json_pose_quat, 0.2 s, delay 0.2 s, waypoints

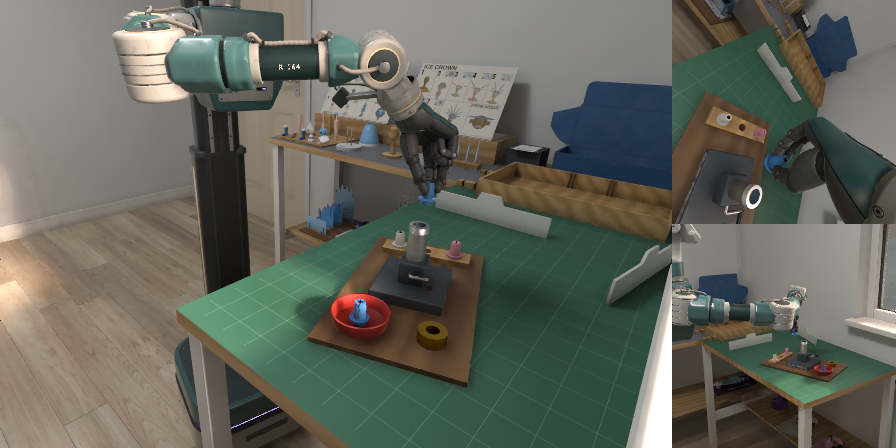R 599 148 979, 35 2 -94, -23 97 -7, 10, tips 15 33 124, 24 60 125, 6 58 125, -10 43 56, -22 42 51. Camera 1063 -342 1179, -77 51 -39, 54 84 4
{"arm": {"position": [0.599, 0.148, 0.979], "rotation": [0.177, -0.122, 0.977, -0.011], "gripper": 0.010, "thumb": [0.015, 0.033, 0.124], "index": [0.024, 0.060, 0.125], "middle": [0.006, 0.058, 0.125], "ring": [-0.010, 0.043, 0.056], "little": [-0.022, 0.042, 0.051]}}

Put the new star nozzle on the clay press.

{"arm": {"position": [0.628, 0.108, 0.975], "rotation": [0.182, -0.104, 0.977, -0.045], "gripper": 0.000, "thumb": [0.016, 0.046, 0.121], "index": [0.023, 0.053, 0.123], "middle": [0.006, 0.052, 0.122], "little": [-0.021, 0.042, 0.050]}}
